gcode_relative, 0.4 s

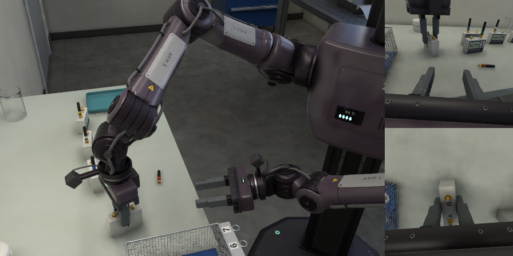R 555 -419 46, 0 0 -100, -48 -88 0, 24. L 409 -295 49, 49 -85 -21, -87 -50 0, 50. Camera 1002 8 692, -73 -40 -56, -49 87 1

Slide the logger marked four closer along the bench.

T1 G91 G1 X-24.7 Y13.1 Z11.1 A-0.1 B0.0 C-7.2 S0.1
